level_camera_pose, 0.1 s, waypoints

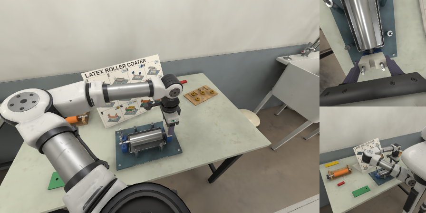R 37 478 351, 0 100 1, -26 -1 96, 68. Base. Head -15 45. Camera 579, 0 71 71, 100 0 0
R509620338500600501474499596068 B500500500 E500500

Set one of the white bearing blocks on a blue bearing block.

R509622338500600500473500596055 B500499500
